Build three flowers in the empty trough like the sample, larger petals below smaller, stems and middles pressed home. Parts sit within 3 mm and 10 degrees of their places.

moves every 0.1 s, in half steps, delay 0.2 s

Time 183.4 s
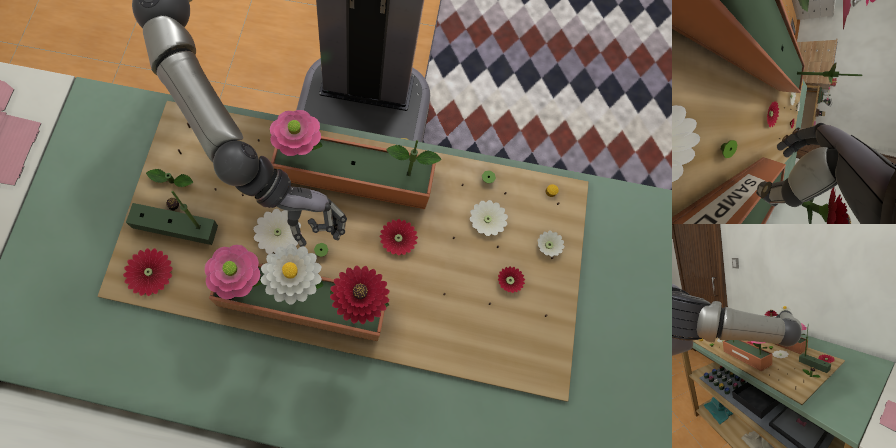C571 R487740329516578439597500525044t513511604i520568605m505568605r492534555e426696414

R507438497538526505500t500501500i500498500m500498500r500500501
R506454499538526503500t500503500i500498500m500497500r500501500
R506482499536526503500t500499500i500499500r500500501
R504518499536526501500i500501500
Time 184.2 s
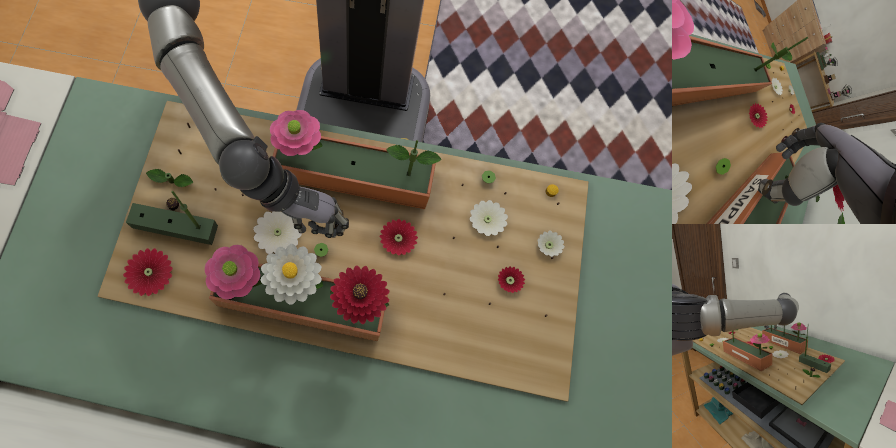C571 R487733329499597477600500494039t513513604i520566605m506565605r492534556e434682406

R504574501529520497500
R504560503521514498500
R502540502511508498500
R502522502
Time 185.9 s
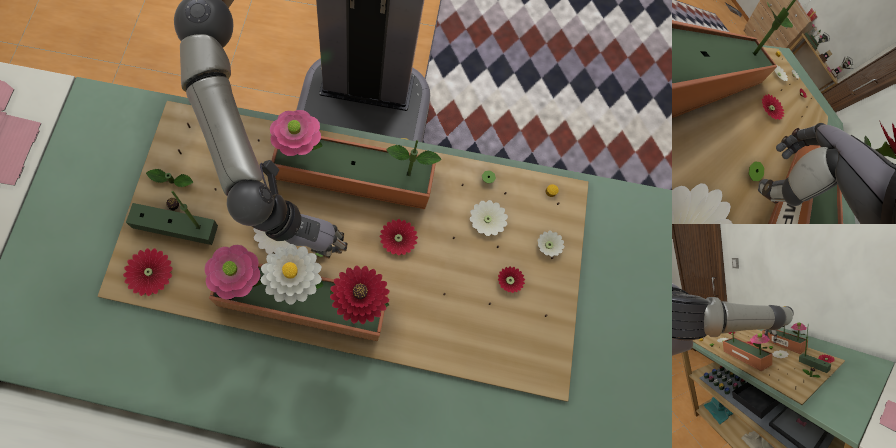C571 R487750329500600499598500478039t513513604i520566605m506565605r492534556e446690402

R505542505
R503548505
R503542505
R503532507
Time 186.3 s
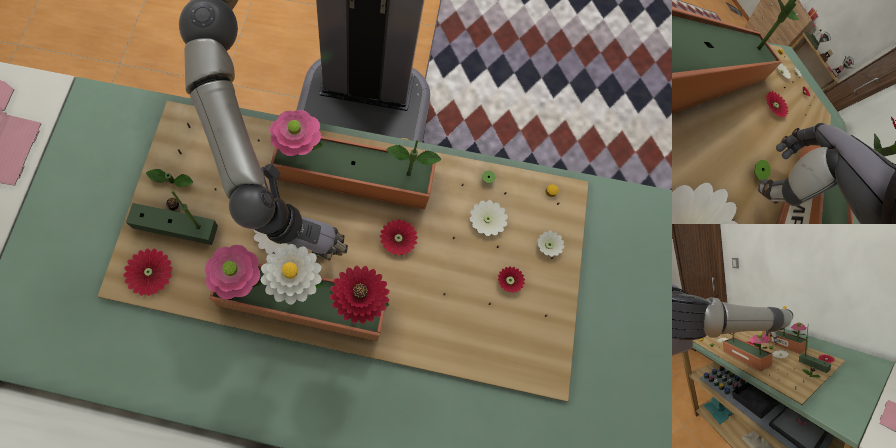C571 R487754329500600499598500479039t513513604i520566605m506565605r492534556e447692401

R501518504
R501510504
hold
hold
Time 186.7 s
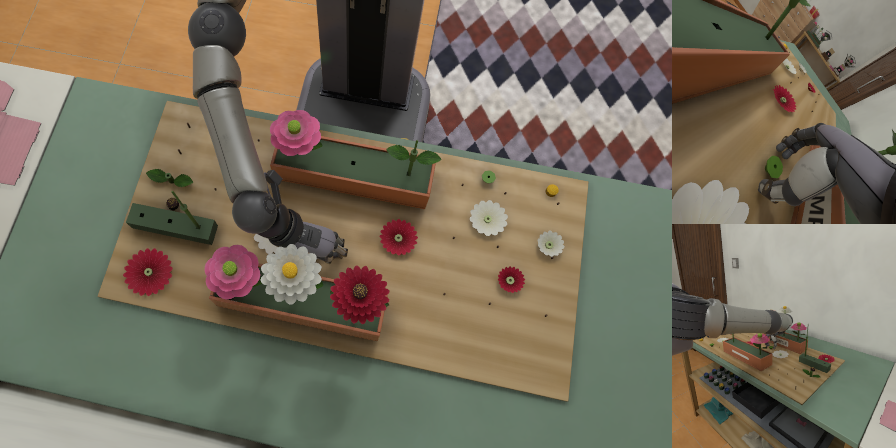C571 R487760329500600500598500478039t513513604i520566605m506565605r492534556e450696401

hold
Rt500504500i500496500m500496500
Rt500505500i500495500m500495500
Ri500495500m500495500
Rt500504500i500495500m500495500
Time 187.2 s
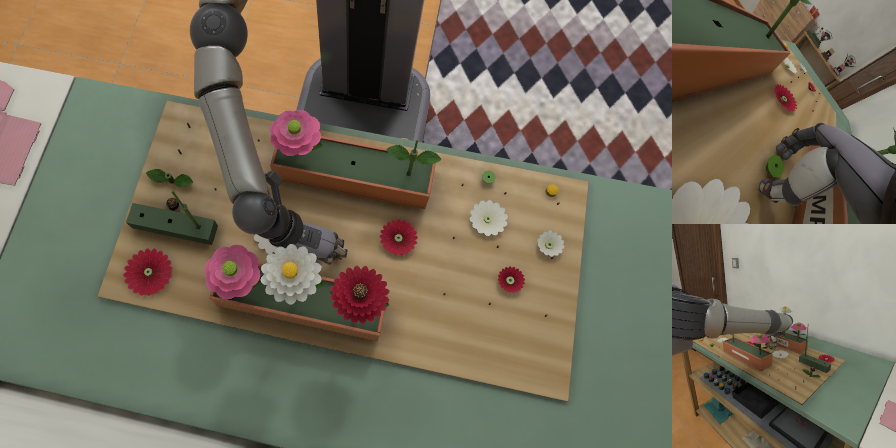C571 R487761329500600499598500478038t513514604i520565605m506564605r492534556e451696401

Rt500504500i500495500m500495500
Rt500504500i500495500m500495500
Rt500504500i500495500m500495500
Rt499504500i500495500m500495500
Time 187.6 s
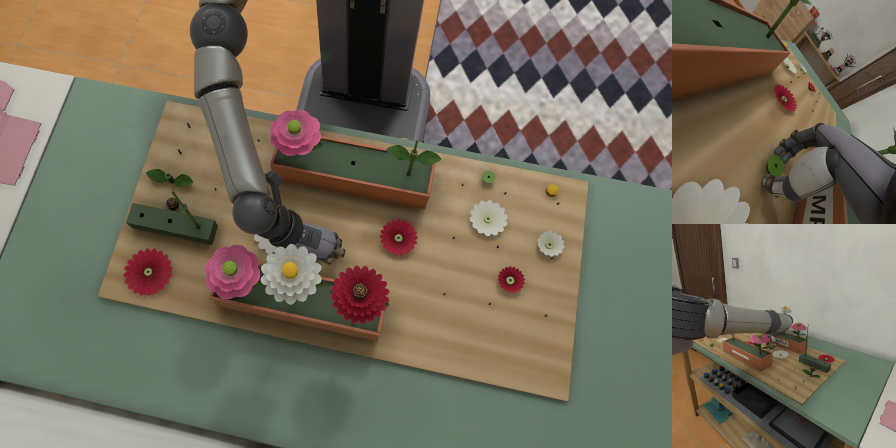C571 R487761329500600499598500479024t513520604i520557605m505557605r492534556e451696401

Rt499499500i500495500m499500500
Rt500504499i500499499m500499499r500500499
Rt501508498i500499499m500497498r500500498
Rt501507498i500500499m500498499r500500497
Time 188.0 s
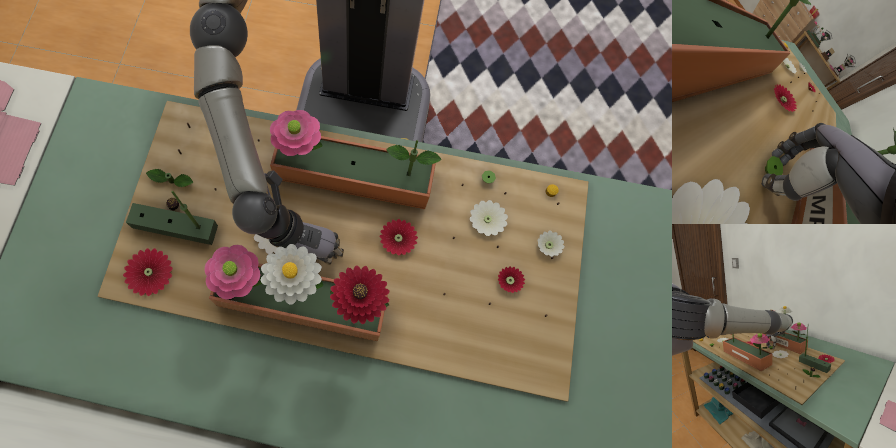C571 R488760329500600499598500479021t512520605i520553606m505554606r492534556e451696401

R503496507t501505499i499498500m500497500
R503488507r500500498
R503478505m500496499r500501498e493500503
R505464507500502500500
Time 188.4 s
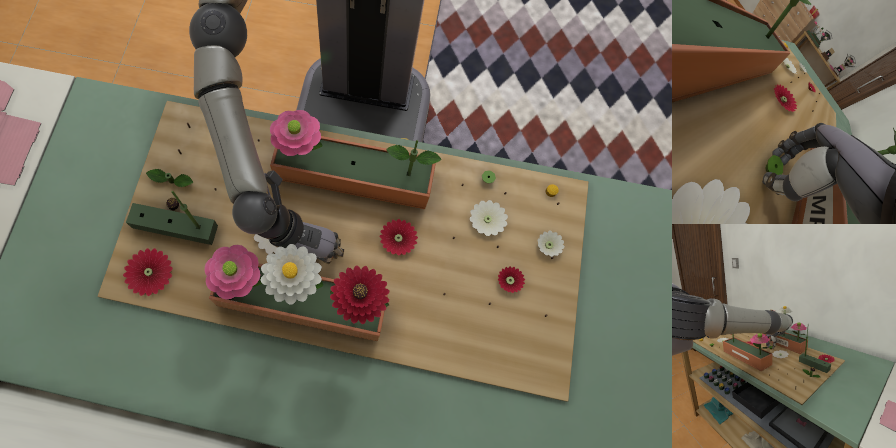C571 R488760329500600499598500478020t513522604i520554605m505555606r492534553e451696401

R510454510500504500500
R519444518500506500500
R530438524500508500500
R543430533500510500500t500506499r500500499
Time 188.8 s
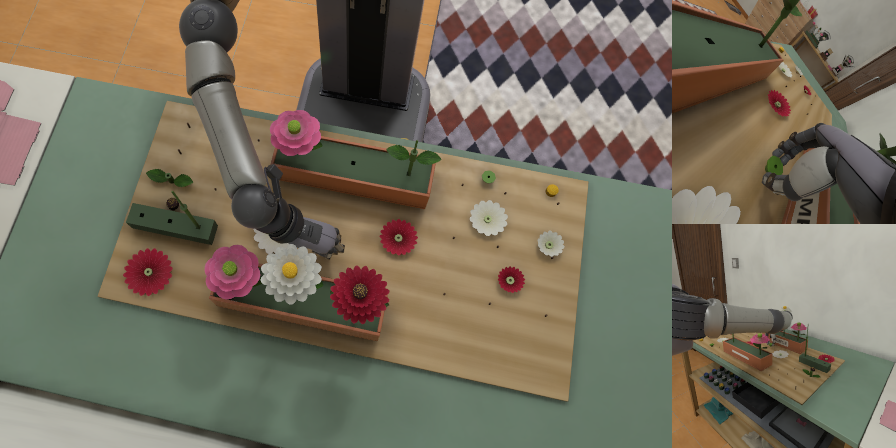C571 R488754329500600499597500477020t513522604i520554606m505554606r492535551e447694402

R554424539500512500500
R562418546502516500500t500507499i500497499e465454512
R570412552502520500500
R575406555500522500500
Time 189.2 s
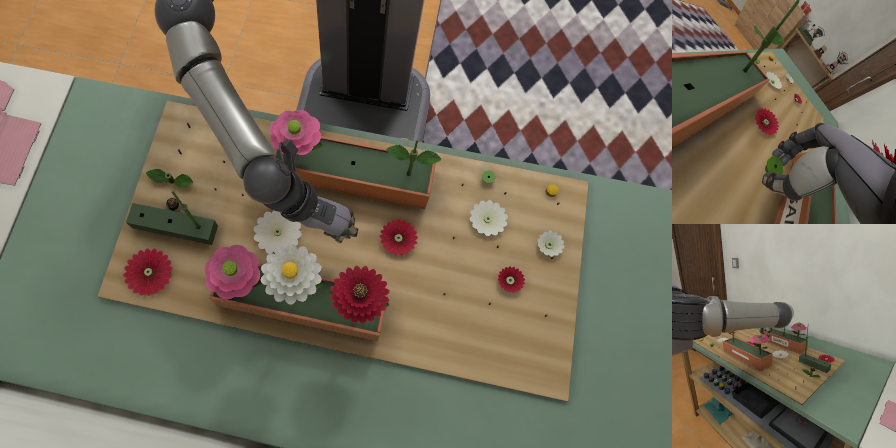C571 R495742334500600499596500471019t513522604i520554606m505554606r492535550e440687403

R579404558500524500500r500500499
R579402558500524500500
R581402558502524500500e509424504
R579404558502522500500e515428505
